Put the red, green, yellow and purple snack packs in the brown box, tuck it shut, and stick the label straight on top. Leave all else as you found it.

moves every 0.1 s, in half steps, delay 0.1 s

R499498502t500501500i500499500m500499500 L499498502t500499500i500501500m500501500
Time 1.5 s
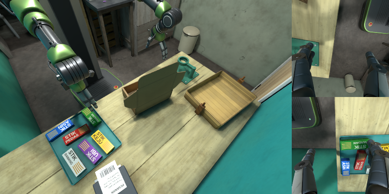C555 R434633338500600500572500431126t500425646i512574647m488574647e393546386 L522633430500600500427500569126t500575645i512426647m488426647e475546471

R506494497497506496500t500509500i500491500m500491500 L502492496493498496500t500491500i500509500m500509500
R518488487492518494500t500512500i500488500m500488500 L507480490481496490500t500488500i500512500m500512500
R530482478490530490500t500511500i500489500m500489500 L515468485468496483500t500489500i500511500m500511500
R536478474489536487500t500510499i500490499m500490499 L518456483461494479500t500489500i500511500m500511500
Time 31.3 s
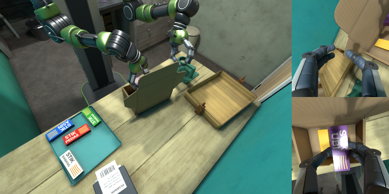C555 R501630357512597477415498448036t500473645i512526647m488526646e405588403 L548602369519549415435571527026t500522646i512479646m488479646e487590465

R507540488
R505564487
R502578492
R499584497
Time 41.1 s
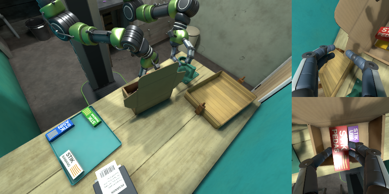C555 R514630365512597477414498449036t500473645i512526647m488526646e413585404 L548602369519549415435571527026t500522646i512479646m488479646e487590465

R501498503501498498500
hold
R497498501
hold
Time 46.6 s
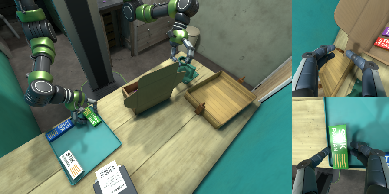C555 R438651324524596487431508428050t500466645i512533646m488533647e383591399 L548601369519549415435571527026t500522646i512479646m488479646e487590465

hold
Rt500505500i500496500m500495500
hold
Rt500499500i500496500m500495500
Rt500497500i500496500m500495500
Rt500497500i500496500m500495500
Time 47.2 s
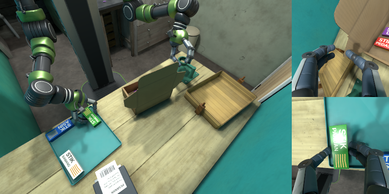C555 R438651324524596487431508428043t500469645i512529646m488529647e383591399 L548601369519549415435571527026t500522646i512479646m488479646e487590465

Ri500496500m500495500
Ri500496500m500495500
Ri500496500m500495500
Ri500496500m500499500
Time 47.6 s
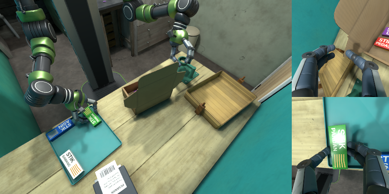C555 R438651324524596487431508428041t500466645i512525646m488524647e383591399 L548601369519549415435571527026t500522646i512479646m488479646e487590465

Ri500496500
Ri500496500
Rt500502500i500499500m500497499
Rt500506499i500498499m500495498
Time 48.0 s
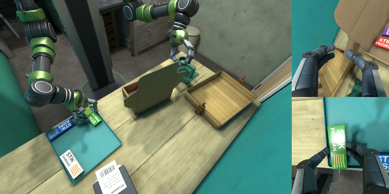C555 R438651324524596487431508428040t500465645i512522647m488523647e383591399 L548601369519549415435571527026t500522646i512479646m488479646e487590465

Rt500510498i500495498m500492498
R499486502t500511498i500494498
R499466502i500493498m500492498
R505442503500502500500
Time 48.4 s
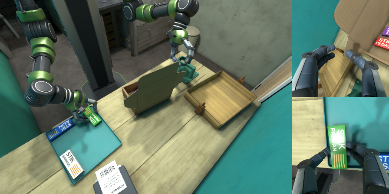C555 R438651324524596487431508428037t500467645i512522646m488521646e383591399 L548602369519549415435571527026t500522646i512479646m488479646e487590465

R518426509m500491498
R542426523500506500500
R575438538500510500500
R602452550503514499500
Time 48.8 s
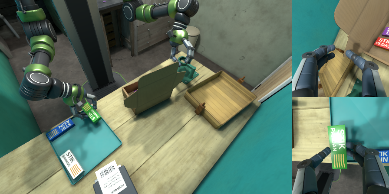C555 R441641325524596487430507429037t500468645i512521646m488521647e383591400 L548601369519549415435571527026t500522646i512479646m488479646e487590465

R617460558503516499500
R622464561501518498500
R624464561501518498500
R623468563500518496500
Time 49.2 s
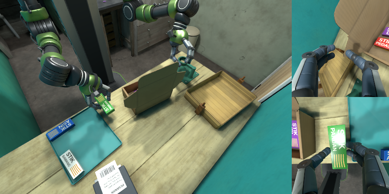C555 R459634334522597486424508435037t500468645i512521646m488521647e387592402 L548602369519549415435571527026t500522646i512479646m488479646e487590465

R623472563500518496500
R621480567500516496500
R620488569499512497500
R614496567499510497500
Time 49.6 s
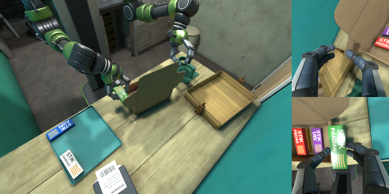C555 R479629344521596484418508443037t500468645i512521646m488521647e392591403 L548601369519549415435571527026t500522646i512479646m488479646e487590465

R603500562500508500500
R582500551499506502500
R555500536
R532500521
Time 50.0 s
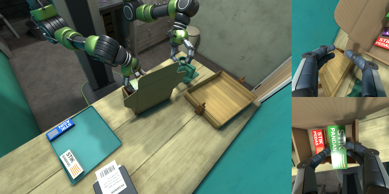C555 R496629354520596482415508447037t500468645i512521646m488521647e400589403 L548602369519549415435571527026t500522646i512479646m488479646e487590465

hold
hold
hold
hold
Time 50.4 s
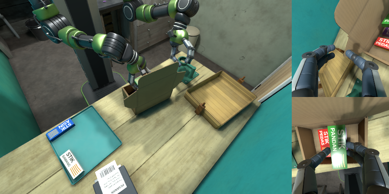C555 R501630357519596482415507448037t500468645i512521646m488521647e402588403 L548602369519549415435571527026t500522646i512479646m488479646e487590465

R502512492
R507528488
R507548488
R501562494
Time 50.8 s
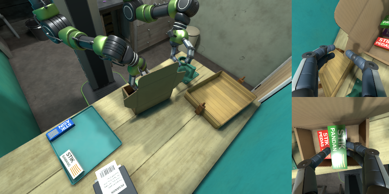C555 R502632355520596482415508448037t500468645i512521646m488521647e403588403 L548602369519549415435571527026t500522646i512479646m488479646e487590465

R499566497
R497560501
R497548501
R497534501
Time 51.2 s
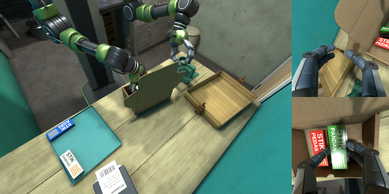C555 R502643355520596482415508448037t500468645i512521646m488521647e403588402 L548602369519549415435571527026t500522646i512479646m488479646e487590465

R497520501
hold
hold
hold
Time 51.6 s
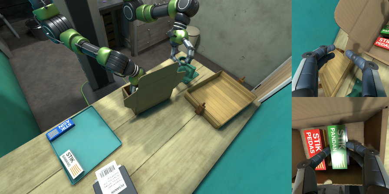C555 R502646355520596482415508448037t500468645i512521646m488521647e403588402 L548602369519549415435571527026t500522646i512479646m488479646e487590465

hold
Rt500504499i500496499m500496499
R499496502t500501500i500499500m500499500
Rt500498500i500502500m500502500
R499490502t500497500i500503500m500503500
R497472501t500497500i500504500m500504500
R496450500
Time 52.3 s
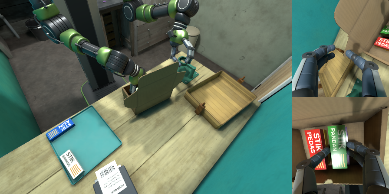C555 R502645355520596482415508448042t500465645i512524646m488524647e403588402 L548602369519549415435571527026t500522646i512479646m488479646e487590465

R491426495496498500500t500501500i500507500m500508500
R484412492492494498500t500503500
R468420479485484499500t500504500m500505499
R452438467476476498500
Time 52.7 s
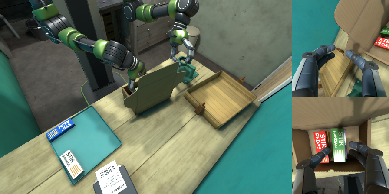C555 R501634354521596480416507446048t500465645i512530646m488531647e402588403 L548602369519549415435571527026t500522646i512479646m488479646e487590465

R439454456469470499500
R434462453467468498500 L500498500
R433464451464468499500 L512500504
R435464452464468499500 L525504504498502499500
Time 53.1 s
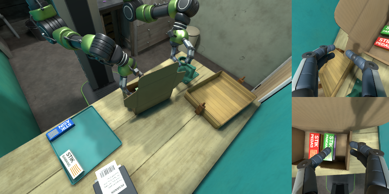C555 R492626347526591468426498432047t500467645i512531646m488532646e397590404 L548602369519549415435571527026t500522646i512479646m488479646e487590465

R436464450466468500500 L527508496
R440464450466466500500 L523510487
R448464449467466498500 L514508487498500499500
R455466453469466499500
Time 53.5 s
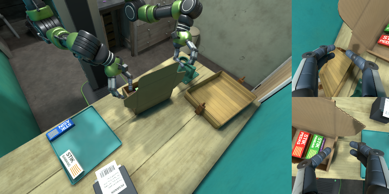C555 R482620338534583456440484422047t500467645i512531646m488532646e391591406 L552603368518548414436572527026t500522646i512479646m488479646e489589464

R466468457468466501500
R477468463468464501500
R487468468468464501500
R497468471470464502500
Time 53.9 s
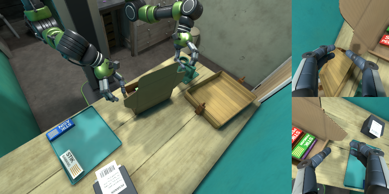C555 R477615330544574450457469415047t500467645i512531646m488532646e389592405 L553603367519548414436572526026t500522646i512479646m488479646e490589463

R505470478470464502500
R512472482471464503500
R512472486470464505500
R514472487470464505500
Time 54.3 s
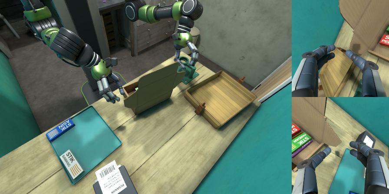C555 R478610326554566448475454415047t500467645i512531646m488532646e390591403 L553604367519548414436572526026t500522646i512479646m488479646e490589463

R515470490470462502500
R514472491471464503500
R513474493474466502500
R510478494478472502500
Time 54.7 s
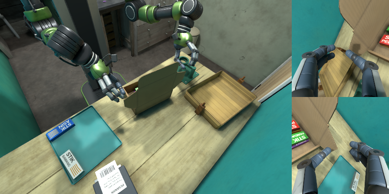C555 R481605325564559450493440421047t500467645i512531646m488532646e391591401 L553604367519548414436572526026t500522646i512479646m488479646e490589463

R506486497486482501500
hold
R500496500496496500500
hold
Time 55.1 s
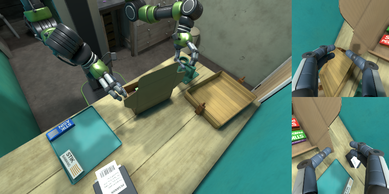C555 R483603324568555452501434425047t500467645i512531646m488532646e392590400 L553604367519548414436572526026t500522646i512479646m488479646e490589463

hold
hold
R504512505505496503500t500508500i500492500m500492500 L491510495505504503500
R510524507511494506500t500501500i500499500m500499500 L484522492511506506500
R514532508513492509500t500504500i500496500m500497500 L482530488512508507500
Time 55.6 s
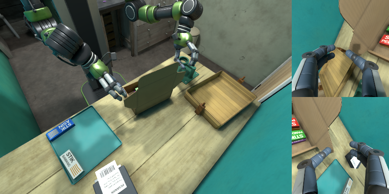C555 R483603324569555453502433426044t500469645i512530646m488531646e393590400 L552604367518548414436572527026t500522646i512479646m488479646e490589463

R516532508511492508500t500504500i500495500m500496500 L483532489512508507500
R515530510511492508500t500504500i500495500 L483530489511508506500
R513528509511492506500t500504500i500495500m500496500 L484528492511508506500
R513526509511494506500t500504500i500497500m500496500 L483526493509506505500
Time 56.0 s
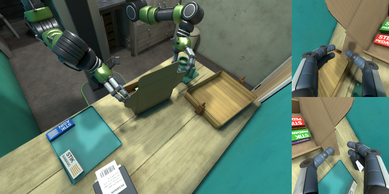C555 R486609325568561460509439421034t500474645i512524646m488526646e395589397 L550609365512555417434567535026t500522646i512479646m488479646e491588461

R511522508509494505500t500502500m500499500 L486524492509506505500
R508516506t500505499i500496499m500496499
R503508504t500501500i500499500m500499500
Rt500504499i500497499m500497499
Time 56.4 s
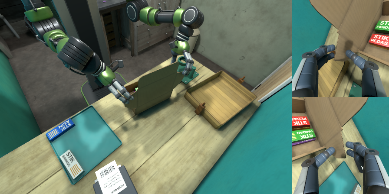C555 R488613327567565465513443419027t500478645i512521646m488523646e397588395 L548614364508559420434563540026t500522646i512479646m488479646e492587459

Rt500499500i500500501m500501500
Rt500499501i500501501m500500501
Rt500498501m500500501
Rt500503501i500495500m500497501 Lt500495500i500504500m500504500
Rt500504500m500495500
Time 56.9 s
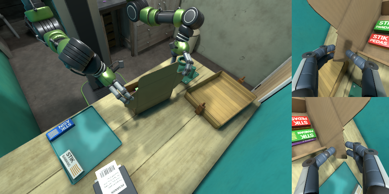C555 R488614327567566466514444419026t500478645i512520647m488521646e397588395 L547614364507559420434563540026t500522646i512479646m488479646e493587459

Rt500505500i500494500m500495500 Lt500495500i500504500m500504500
Rt500505500i500494500m500495500 Lt500495500i500504500m500504500
Rt500505500i500495500m500495500 Lt500495500i500504500m500504500
Rt500505500i500494500m500495500 Lt500495500i500504500m500504500
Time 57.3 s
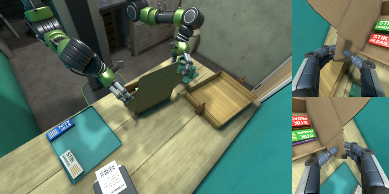C555 R488614327567566466514444419013t500484645i512513647m488516647e397588395 L547614363507559420434563540014t500515646i512484646m488484646e493587459

Rt500505500i500494500m500495500 Lt500495500i500504500m500504500
Rt500505500i500497500m500495500 Lt500495500i500504500m500504500
Rt500505500i500500499m500495500 Lt500500499i500502500m500505500
Rt500500499m500495500 Lt500496498i500502499m500502499
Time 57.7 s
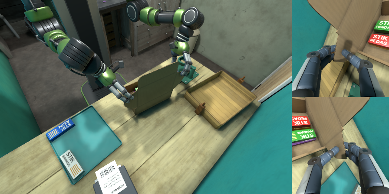C555 R488614327567566466514444419005t500489646i512510648m488511647e397588395 L547614364507559420434563541007t500511646i512487647m488487647e493587459

Rt500506497i500492497m500496498 Lt500490495i500507497m500506497
Rt500511494i500487495m500492495 Lt500484493i500511495m500509495
Rt500516492i500484494m500489494 Lt500485493i500512495m500511495
Ri500487495
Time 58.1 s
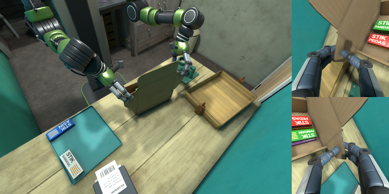C555 R488614327567566466514444419001t500490645i512508646m488508646e397588395 L547614363507560420434563541002t500508644i512488646m488489646e493587459

R496498507500508500500 L494498506500492500500t500489495
R492498514503522499500t500514494 L489500512501480503500m500511495
R490500522505534498500 L483500518503468506500
R488500527508542498500 L480500521504460509500
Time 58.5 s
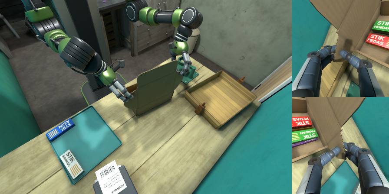C555 R488614328565566462508444417000t500491644i512507647m488508646e397588396 L547614364511560421431562537001t500507644i512489646m488489646e491588459

R488500530511544497500 L477500522506458514500
R490500531516544495500m500488495 L475500521508458520500
R493502530522542493500 L476502519507460524500
R496504529525540491500m500486493 L475502516506464528500m500513495
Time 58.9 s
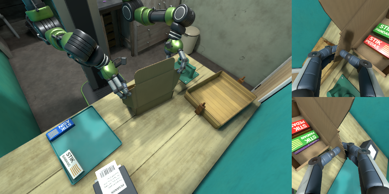C555 R485614332555568452487450414000t500492644i512506646m488510647e394590402 L544614368524565428419554522000t500507643i512491645m488488646e486590463

R498504529525538486500 L476504515501466532500
R498504529525536484500 L475502514497466535500
R500504530524536481500 L475504514495468536500
R500504530523536478500 L473504513493468535500
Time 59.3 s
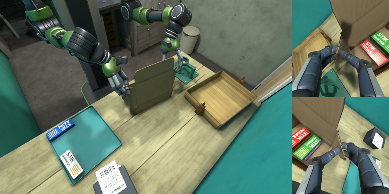C555 R485615336549572451465464413000t500493644i512506646m488509646e391591405 L540615370526570433408539504000t500506643i512491645m488490646e483591466

R500504530522536476500 L474504511491468534500
R503506529520536475500 L474506511489468533500
R504506527519536474500t500512494m500488495 L475506509486466531500
R505506525515536472500 L476508507483466527500
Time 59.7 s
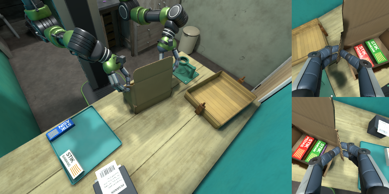C555 R485616340548572449444481420000t500492644i512506646m488508645e387593410 L537616372525571435403520485000t500506643i512491645m488491645e480592469

R506506523512536473500 L477508506481464526500
R506508523509538471500 L477508506481464524500
R507508522506538472500 L476510503478462520500
R509508521505540473500 L477510501477462517500
